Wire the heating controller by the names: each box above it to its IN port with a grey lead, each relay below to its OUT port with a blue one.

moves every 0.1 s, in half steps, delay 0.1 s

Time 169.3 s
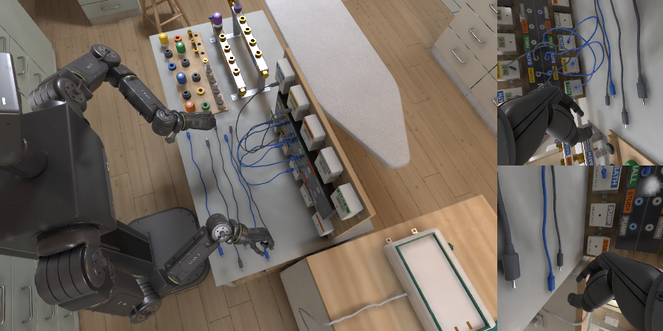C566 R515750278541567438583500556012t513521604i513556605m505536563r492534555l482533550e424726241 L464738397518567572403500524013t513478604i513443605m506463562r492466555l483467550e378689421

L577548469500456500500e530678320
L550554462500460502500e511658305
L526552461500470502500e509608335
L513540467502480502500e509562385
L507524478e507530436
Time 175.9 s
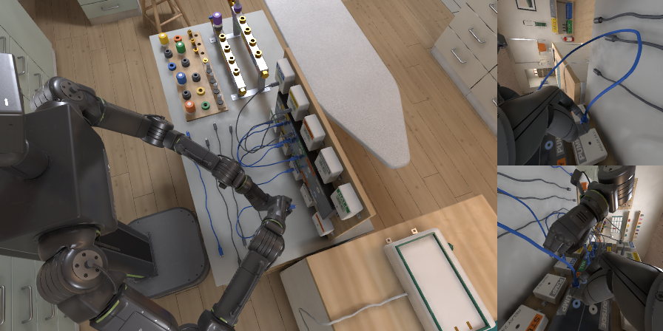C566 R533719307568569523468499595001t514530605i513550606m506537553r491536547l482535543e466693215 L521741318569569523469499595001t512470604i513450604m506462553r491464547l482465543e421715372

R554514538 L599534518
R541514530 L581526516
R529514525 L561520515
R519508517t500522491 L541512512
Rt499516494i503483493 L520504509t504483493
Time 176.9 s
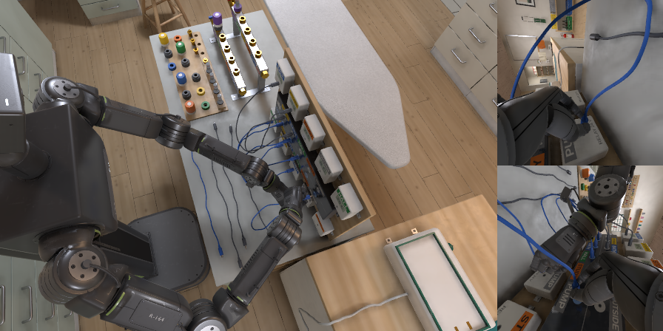C566 R544722314569569523468500595002t512529605i513550606m506537553r491536547l482535543e473694228 L542748321569569523469500595002t513470604i513450605m506462553r491464547l482465543e439702364

hold
hold
R496496502 L494498502
R494496504 L494498504
hold
hold
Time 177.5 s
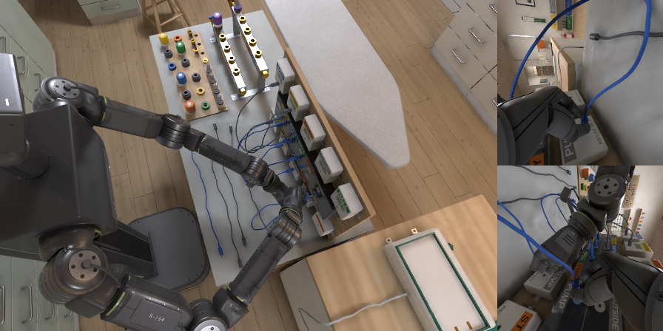C566 R544722314569569523468500595002t512529605i513550606m506537553r491536547l482535543e473694228 L542749322569569523468500595003t513471604i513450605m506462553r491464547l482465543e439702364

hold
hold
R502498502 L502496502498500502500
R508498504 L508496504498500506500e522474499
R512498505 L510496504e526468499
R512498505 L512496505e524470499
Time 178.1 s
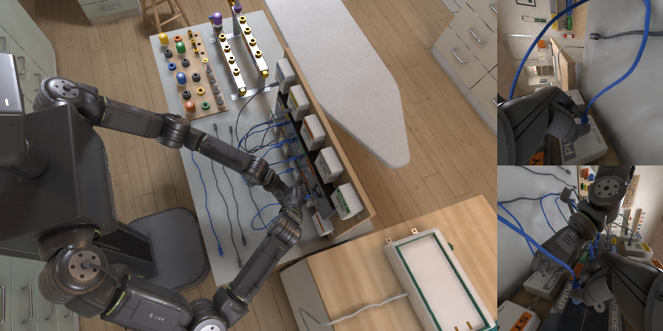C566 R544722315569569523469500595002t512529605i513550606m506537553r491536547l482535543e473694228 L542749322568570522469500595003t513471604i513450605m506462553r491464547l482465543e440701364

R510498506 L510496506e520474497
R508498506 L508496508e518478495
R510498504 L508496508t499493498i501507498e516478495
R510498504 L508498508t499491497i502509497e516480495
Rt502513496 L508498508t499489496i502511496e512484495
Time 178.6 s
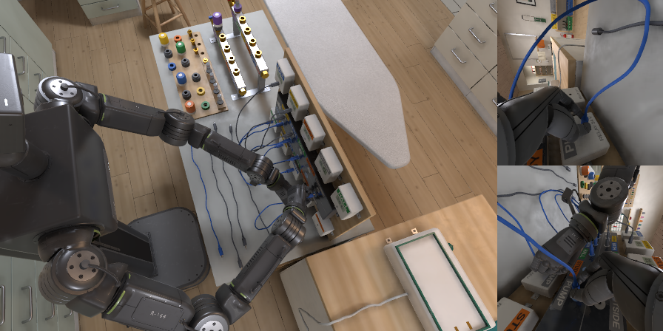C566 R547722315569569523468500595002t512529605i513550606m506537553r491536547l482535543e474694231 L544748323567571522469500595002t514471604i513450604m506462553r491464547l482465543e444696364

Rt502515495i503485494 Lt499487495i502513495
R506500504t501517494i503483493 Lt499485495i502515494
Rt501519493i503481492 Lt499484494i502517493
Rt501521491i503480491 Lt499483494i502518493
Rt501523490i503478490 Lt499483493
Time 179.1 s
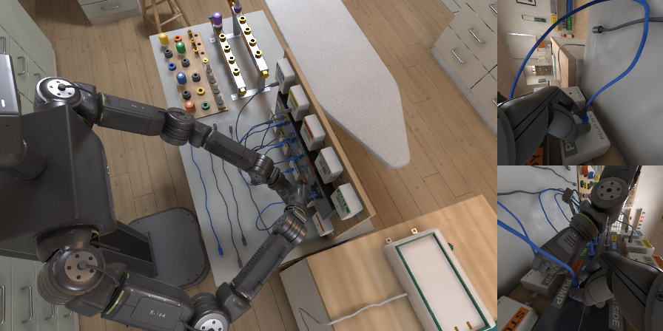C566 R547722316569569523468500595001t514529605i514549606m506537553r491536547l482535543e475694232 L545748323567571522469500595001t515470603i513450604m506462553r491464547l482465543e445695364

hold
Rt501522491i504478490
hold
hold
R502502504503500488500t502526489i504475488 L502502506503500486500t499480492i504521490
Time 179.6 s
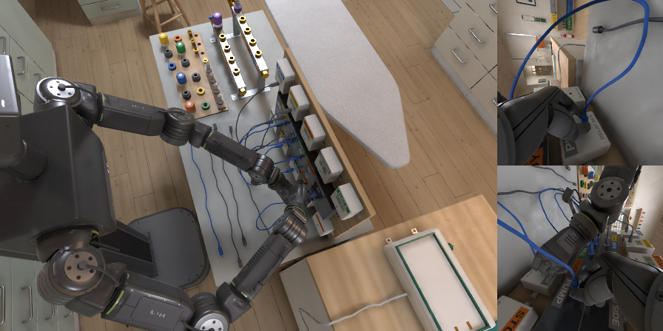C566 R547722316569569523468500595001t514530605i515549606m506537553r491536547l482535543e475694232 L545748323567571522469500595001t515469603i513450605m506462553r491464547l482465543e445695363

R502504504509500474500t502528487i504472486 L500504506509502472500t499478490i504524488e484520511
R502504502512500465500t503529486i505472485 L498506506512504461500t499477490i504524488
R502504502512500461500 L498506504512504457500t499477489i504524488
R502504502512500461500t502529486 L500506504512504459500
R504504502510502464500 L502504504510504462500
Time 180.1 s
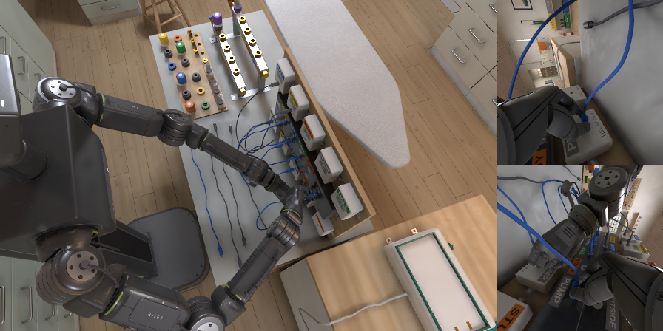C566 R547722316578556527468499595001t514530605i514549606m506537553r491536547l482535543e472697229 L545748323578557525470500595001t514470603i515450604m506462553r491464547l482465543e441699365

R508502502509502474500 L506502508509502472500
R514502503 L512502509
R518500505 L517500511
R520498507 L519500511
R520496505 L519498511
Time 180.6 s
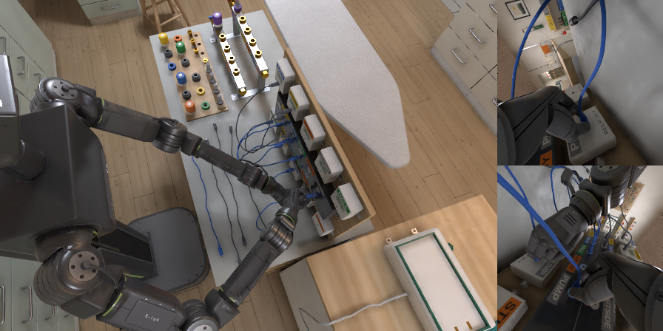C566 R548722316586541529468500595001t514530605i514549606m506537553r491536547l482535543e469700228 L545749324587542526472500596000t514469603i514450604m506462553r491464547l482465543e437704361

R520496505 L515498511
R518498505 L514498509
R516502509 L514500507
R516502507
hold
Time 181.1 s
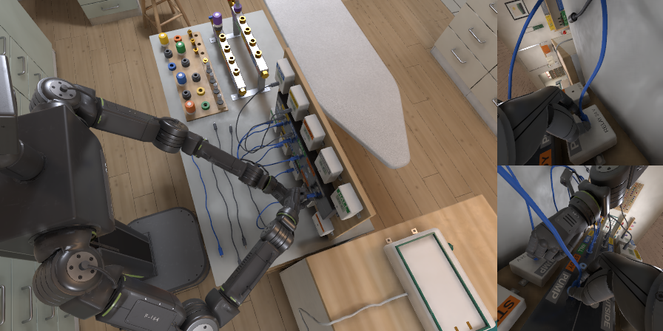C566 R548722316586541529468500595000t515530605i514549606m506537553r491536547l482535543e469699229 L546748324587541526472500596000t515469603i513450604m506462553r491464547l482465543e439703361

R512500503 L510500510t501477489
hold
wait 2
R504500502t500525488i505475487 L502502504500500500500t499481492i504520491
R496500502t500523490i504477489 L496504500t498483493i503518492
R492500500t500521491i504479490 L492504498t498485494i503517493
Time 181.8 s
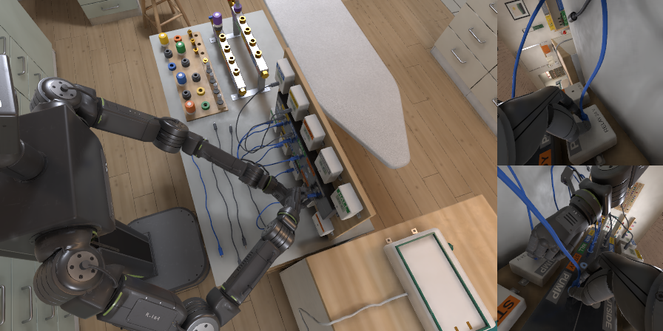C566 R549722316586541529468500595000t516530605i513549606m506537553r491536547l482535543e469699229 L547748324587541526472500596000t516469603i513450604m506462553r491464547l482465543e439703361

R488500501t500520492i504480491 L488502497t499485495i503515494
Rt499519492i503481492 L488502497t499486495i501515494
Rt500519493 Lt501486495i502514495
Rt500517494i502484494 Lt501487495
Rt501518494i499483493 Li502513495
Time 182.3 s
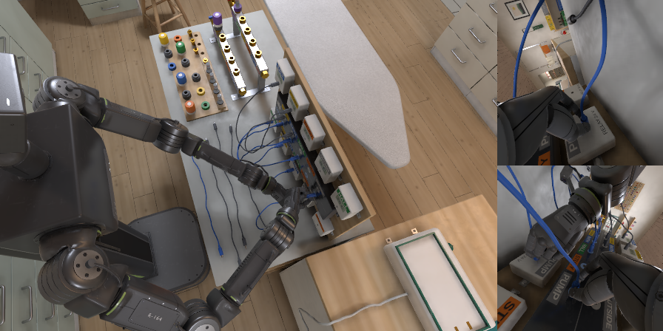C566 R548723316587541529469500595001t514530605i517549606m506537553r491536547l482535543e468700228 L546749323587541526472500596002t513470604i513450605m506462553r491464547l482465543e436706361

hold
Rt504518493
hold
R492496502t502509497i500491497 Lt501494498i501507498
R490494500t499500500i499500500 L490496498t500499500i500501500
R488492499t499499500i499501500 L484492497t500501500i500499500
R486488497t500499500i500502500 L478484497t500501500i500498500e489508517
